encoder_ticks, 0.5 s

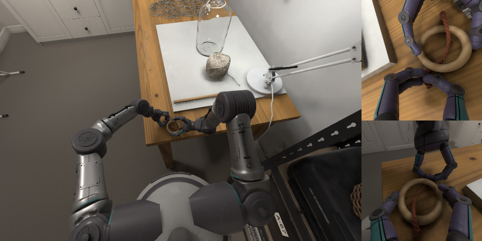R joints 117 4 4 110 -70 55 89, 364 -42 766, 37 80 -47, 92 -37 11, 61, tips 0 -40 96, 8 29 97, -8 36 96. L joints 86 17 75 67 -55 -51 1, 405 -20 754, -4 -59 -81, -84 46 -29, 0, tips 0 7 84, 8 -2 85, -8 -2 85. Torso joints 193. Camera 44 -13 1413, 47 -9 -88, -19 -98 0
3385,2089,2093,3298,1253,2669,3063,61,0,-40,96,8,29,97,-8,36,96,3029,2236,2904,2806,1423,1471,2059,0,0,7,84,8,-2,85,-8,-2,85,193

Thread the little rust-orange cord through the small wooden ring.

3376,2089,2093,3292,1253,2669,3060,46,0,-36,96,8,30,97,-8,28,96,3026,2235,2904,2802,1423,1471,2056,19,0,16,84,8,-15,85,-8,-15,84,193
